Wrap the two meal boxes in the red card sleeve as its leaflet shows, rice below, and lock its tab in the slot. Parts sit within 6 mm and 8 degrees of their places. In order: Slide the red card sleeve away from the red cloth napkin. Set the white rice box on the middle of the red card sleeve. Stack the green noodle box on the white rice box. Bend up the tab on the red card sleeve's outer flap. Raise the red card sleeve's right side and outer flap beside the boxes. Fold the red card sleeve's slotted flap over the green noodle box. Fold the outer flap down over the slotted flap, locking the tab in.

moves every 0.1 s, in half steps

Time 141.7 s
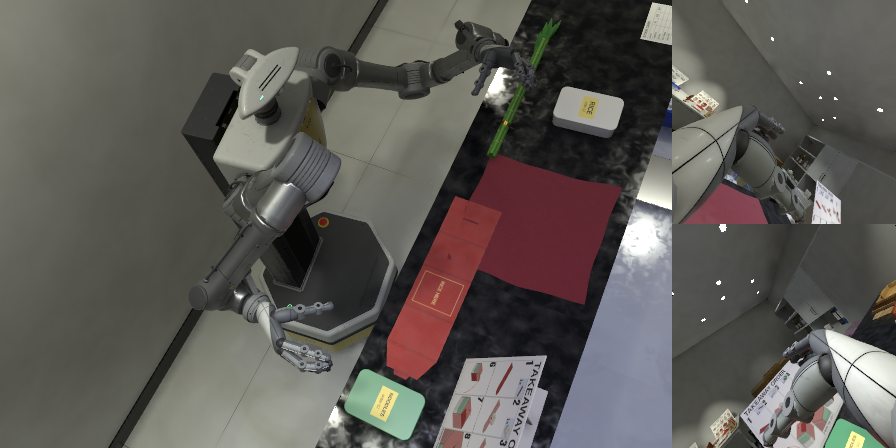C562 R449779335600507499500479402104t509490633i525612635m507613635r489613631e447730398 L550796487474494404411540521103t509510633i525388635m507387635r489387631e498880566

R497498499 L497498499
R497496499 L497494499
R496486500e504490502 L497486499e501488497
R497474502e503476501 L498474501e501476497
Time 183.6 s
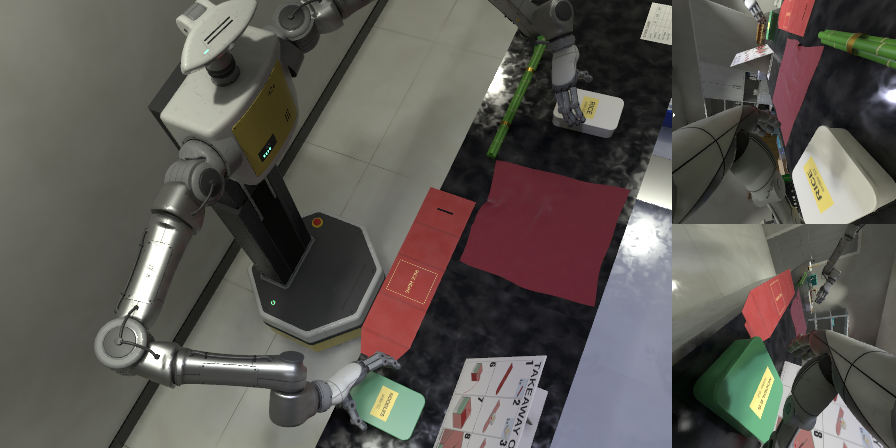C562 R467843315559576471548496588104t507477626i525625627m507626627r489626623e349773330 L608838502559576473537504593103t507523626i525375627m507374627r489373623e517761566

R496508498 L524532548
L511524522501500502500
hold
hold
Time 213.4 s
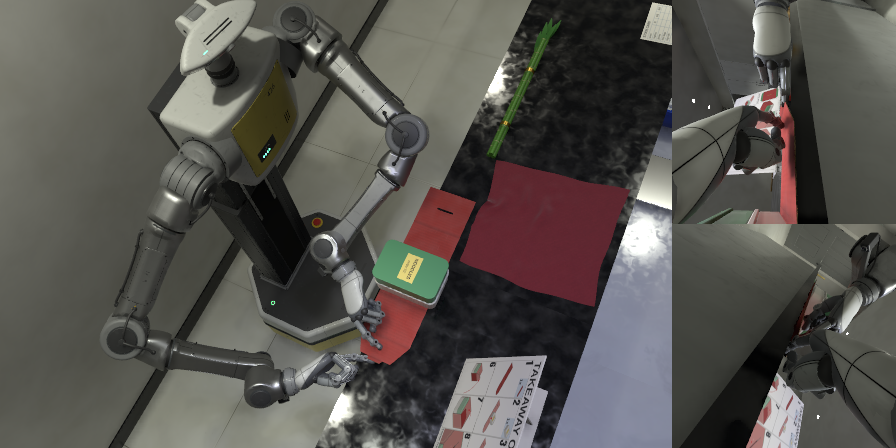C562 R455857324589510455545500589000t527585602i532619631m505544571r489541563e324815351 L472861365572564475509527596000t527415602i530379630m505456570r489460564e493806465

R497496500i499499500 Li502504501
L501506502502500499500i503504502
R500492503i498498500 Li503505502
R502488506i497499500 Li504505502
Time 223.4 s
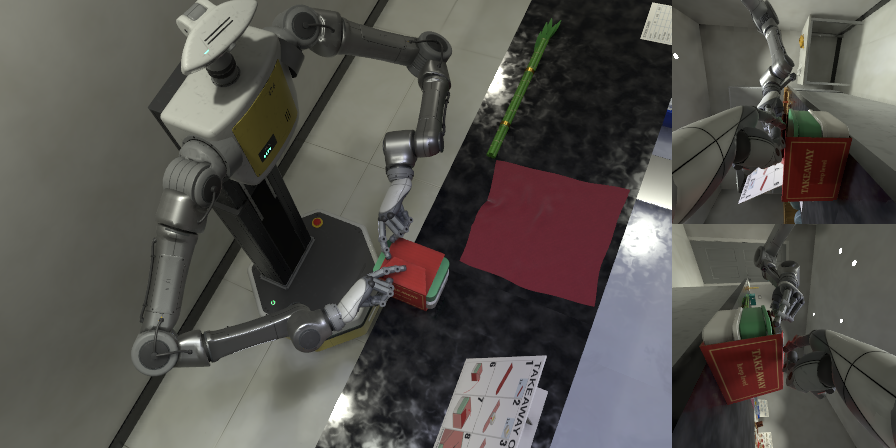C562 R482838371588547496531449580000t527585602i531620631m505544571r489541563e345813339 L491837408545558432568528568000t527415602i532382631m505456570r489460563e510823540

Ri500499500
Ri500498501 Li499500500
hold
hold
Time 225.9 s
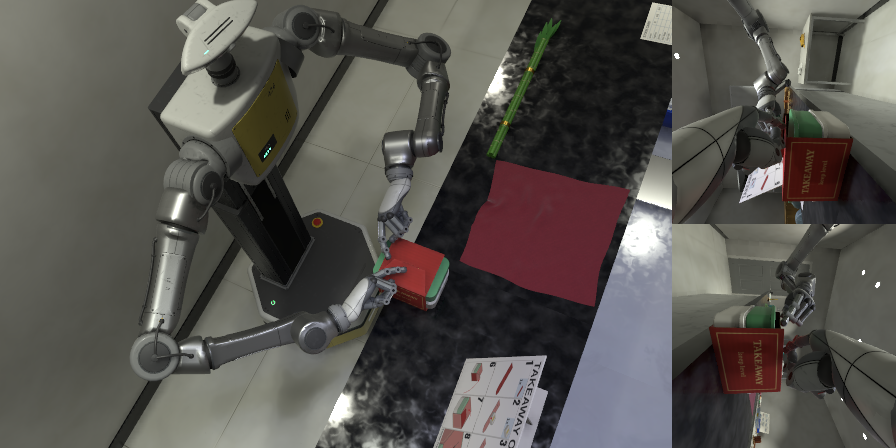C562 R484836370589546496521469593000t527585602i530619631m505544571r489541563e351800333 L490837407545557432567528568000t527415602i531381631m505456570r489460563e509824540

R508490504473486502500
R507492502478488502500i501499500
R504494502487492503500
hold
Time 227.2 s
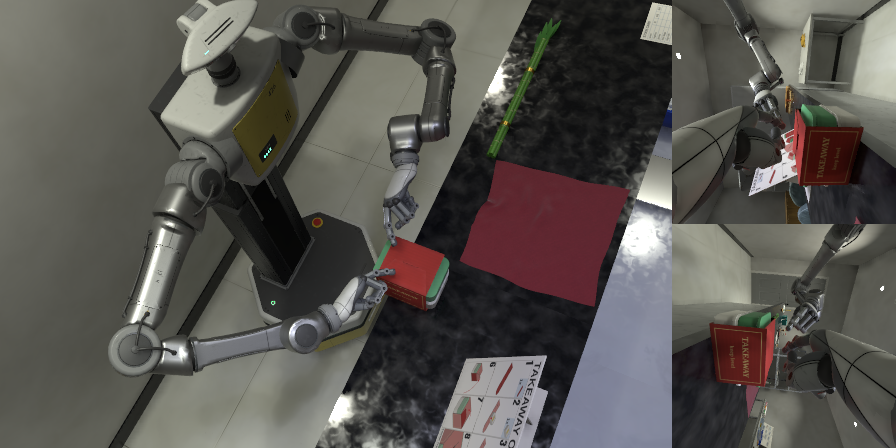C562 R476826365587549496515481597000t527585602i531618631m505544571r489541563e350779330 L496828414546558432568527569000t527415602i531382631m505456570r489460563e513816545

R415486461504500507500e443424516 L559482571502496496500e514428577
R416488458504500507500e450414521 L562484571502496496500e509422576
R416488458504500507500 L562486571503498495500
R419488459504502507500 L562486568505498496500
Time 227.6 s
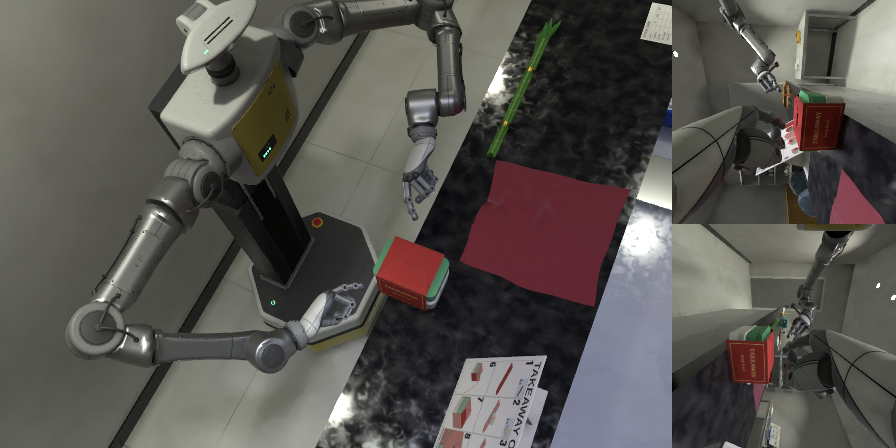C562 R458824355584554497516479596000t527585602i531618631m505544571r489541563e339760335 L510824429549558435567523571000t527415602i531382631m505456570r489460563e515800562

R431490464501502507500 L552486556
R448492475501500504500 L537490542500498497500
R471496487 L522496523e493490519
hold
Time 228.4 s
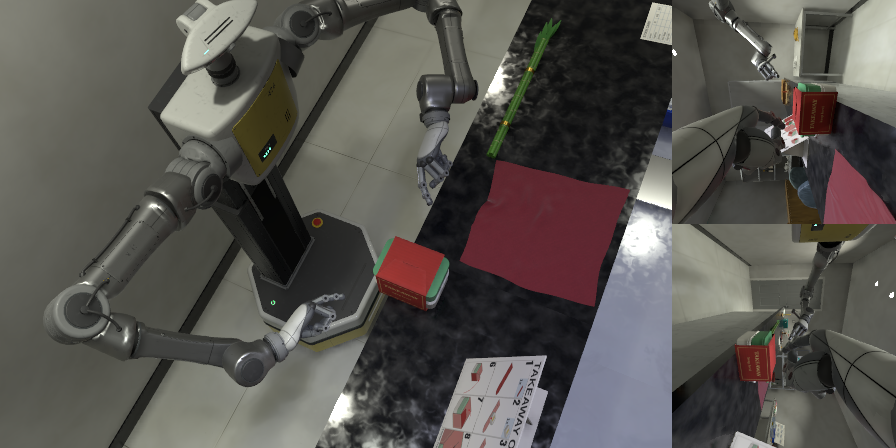C562 R449823350582557498517479596000t527585602i531618631m505544571r489541563e336747339 L517823436551557436567521571000t527415602i531382631m505456570r489460563e513791571

R495498504 L495498504
R495498504 L494500502
R495498504
hold
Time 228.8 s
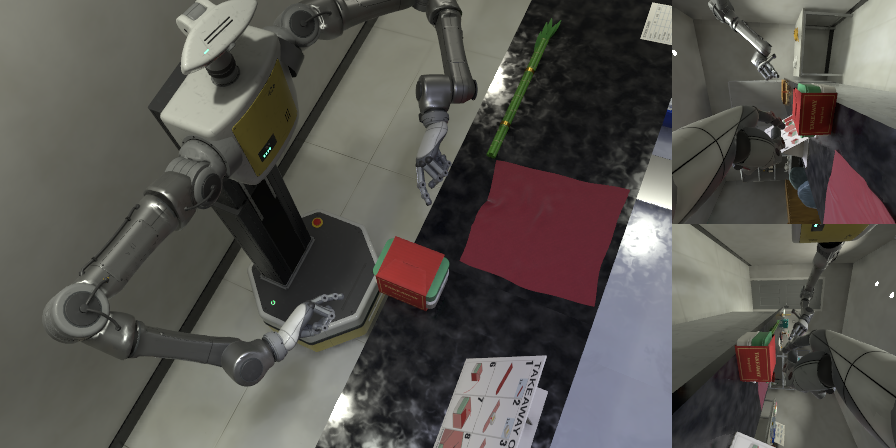C562 R449823350582557498517479596000t527585602i531618631m505544571r489541563e336746339 L517823436551557436567522571000t527415602i531382631m505456570r489460563e513791571

hold
hold
hold
hold
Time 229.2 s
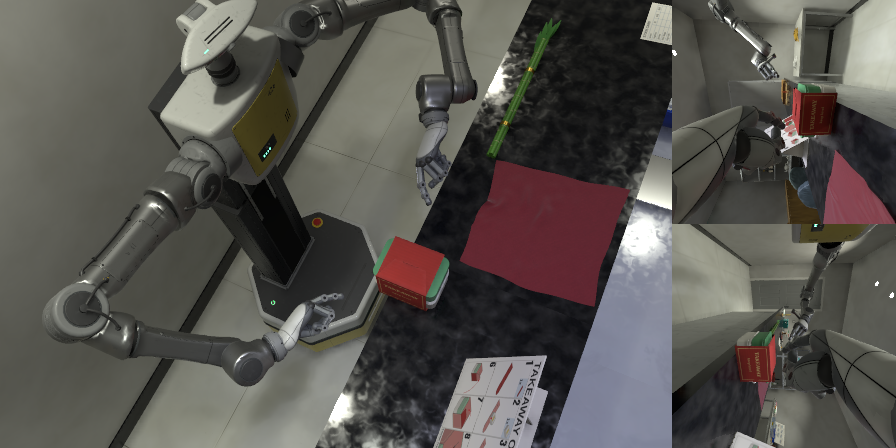C562 R449823350582557498517479596000t527585602i531618631m505544571r489541563e336746339 L517823436551557436567521571000t527415602i531382631m505456570r489460563e513791571

hold
hold
hold
hold
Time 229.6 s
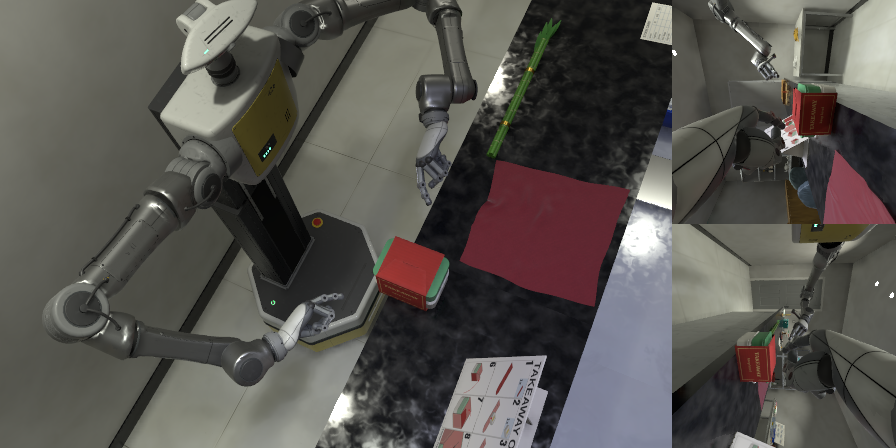C562 R449823350582557498517479596000t527585602i531618631m505544571r489541563e336746339 L517823436551557436567521571000t527415602i531382631m505456570r489460563e513791571

done
